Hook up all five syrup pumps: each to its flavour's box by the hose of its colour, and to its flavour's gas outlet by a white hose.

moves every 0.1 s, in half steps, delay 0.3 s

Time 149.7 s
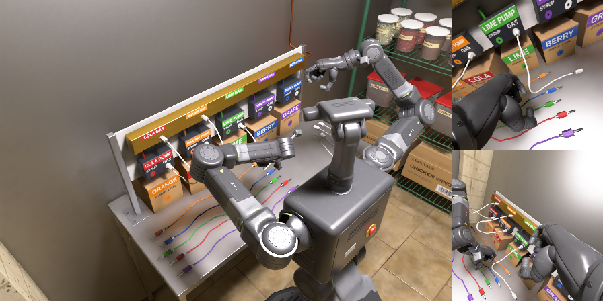C540 R574663526455588488413460530018t517524606i517570608m506544574r490540566l478539559e667687510 L536741508517597517571500429018t517476606i517430608m506456574r490460566l478460559e478677444

B504449501
B503454501
B502459500
B502466500
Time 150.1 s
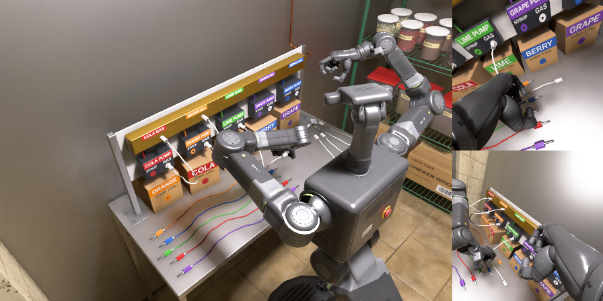C540 R591663543455588488413460530018t517524606i517570608m506544574r490540566l478539559e683687526 L552741524517597517571500430018t517476606i517430608m506456574r490460566l478460559e494677459

B502474500
B501485500
B500494500
hold
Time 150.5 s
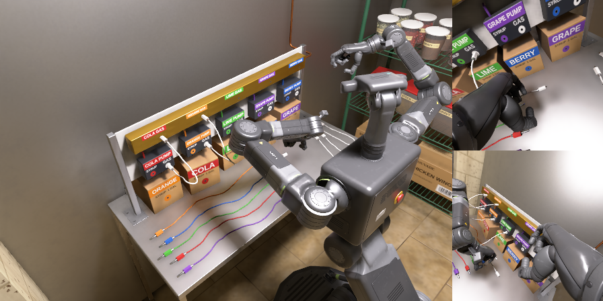C540 R604663556455588487413460529018t517524606i517570608m506544574r490540566l478539559e696687539 L565741537517597517571500430018t517476606i517430608m506456574r490460566l478460559e507677472

hold
hold
hold
hold
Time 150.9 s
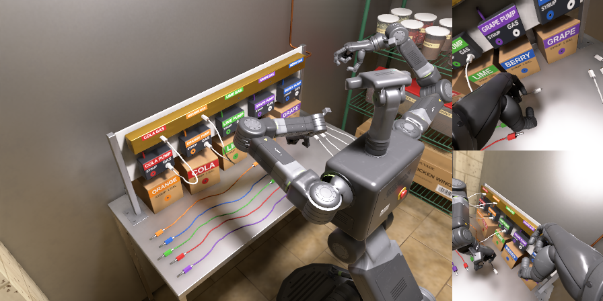C540 R606663558455588488413460529018t517524606i517570608m506544574r490540566l478539559e698687542 L567741540517597517571500430018t517476606i517430608m506456574r490460566l478460559e509677474

hold
hold
hold
hold
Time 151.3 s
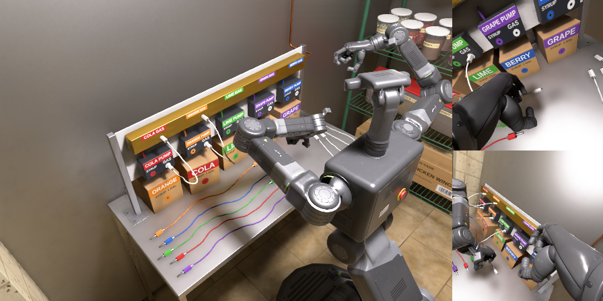C540 R607663558455588488413460529018t517524606i517570608m506544574r490540566l478539559e699687542 L568741540517597517571500430018t517476606i517430608m506456574r490460566l478460559e510677475

L497500501
L491508509
L484518519
L470532532
